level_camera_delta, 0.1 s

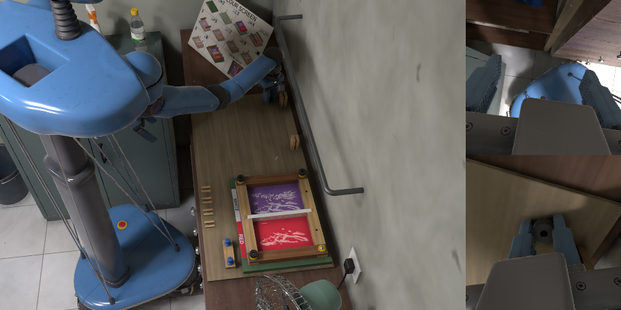R 154 1520 1557, 0 100 0, 83 0 55, 24. L -331 1548 1401, 56 82 7, 12 1 -99, 94. Base. Camera 1547, 0 77 63, 100 0 0

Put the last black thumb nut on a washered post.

R500493500500500500494 L500500500500500500500 B500500500
